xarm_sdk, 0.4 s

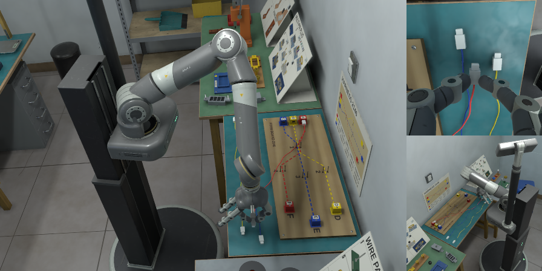R 489 -168 863, 2 -1 -100, -99 -11 -2, 10, tips 0 -17 176, 30 119 162, 0 16 178, -30 118 163. Base. Camera 620 -1050 2130, -22 70 -68, 97 20 -11
arm.set_servo_cartesian([489.3, -167.9, 862.9, -179.0, -0.6, -83.6])
arm.set_gripper_position(58)
arm.move_thumb(0.0, -17.3, 175.8)
arm.move_index(30.3, 119.4, 161.7)
arm.move_middle(0.0, 16.4, 178.1)
arm.move_ring(-30.3, 118.3, 162.5)
base.move(0.0, 0.0, 0.0)

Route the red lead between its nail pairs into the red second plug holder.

arm.set_servo_cartesian([442.0, -140.1, 932.7, -175.9, -4.3, -82.3])
arm.set_gripper_position(0)
arm.move_thumb(0.0, -2.8, 170.1)
arm.move_index(30.3, 106.3, 170.5)
arm.move_middle(0.0, -5.8, 168.6)
arm.move_ring(-30.3, 108.6, 169.3)
